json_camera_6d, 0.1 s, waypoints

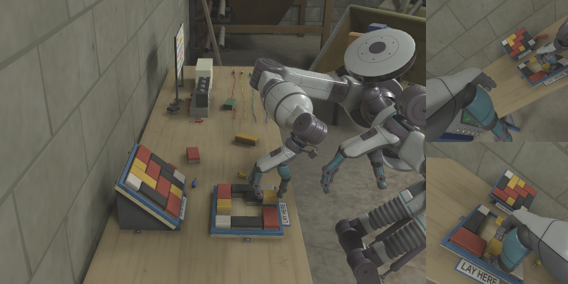R 185 166 1577, 0 90 43, -100 -2 3, 42, tips 21 25 153, 29 87 154, 5 88 154. L 361 106 1228, 0 90 43, 100 0 1, 119, tips 21 14 152, 30 -130 154, 6 -130 154. Base. Camera 914, 0 -90 -43
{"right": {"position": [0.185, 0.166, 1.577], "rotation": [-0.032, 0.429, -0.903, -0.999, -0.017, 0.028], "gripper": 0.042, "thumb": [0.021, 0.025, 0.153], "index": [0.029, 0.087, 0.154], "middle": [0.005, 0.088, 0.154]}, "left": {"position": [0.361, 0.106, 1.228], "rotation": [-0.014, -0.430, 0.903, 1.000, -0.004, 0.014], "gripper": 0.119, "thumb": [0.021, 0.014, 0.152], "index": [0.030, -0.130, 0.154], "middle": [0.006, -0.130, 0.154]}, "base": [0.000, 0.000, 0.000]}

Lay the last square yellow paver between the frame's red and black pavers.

{"right": {"position": [0.184, 0.168, 1.578], "rotation": [-0.032, 0.429, -0.903, -0.999, -0.017, 0.027], "gripper": 0.028, "thumb": [0.023, 0.047, 0.148], "index": [0.029, 0.072, 0.151], "middle": [0.006, 0.081, 0.152]}, "left": {"position": [0.361, 0.106, 1.228], "rotation": [-0.014, -0.430, 0.903, 1.000, -0.003, 0.014], "gripper": 0.119, "thumb": [0.021, 0.014, 0.152], "index": [0.030, -0.130, 0.154], "middle": [0.006, -0.130, 0.154]}, "base": [0.000, 0.000, 0.001]}
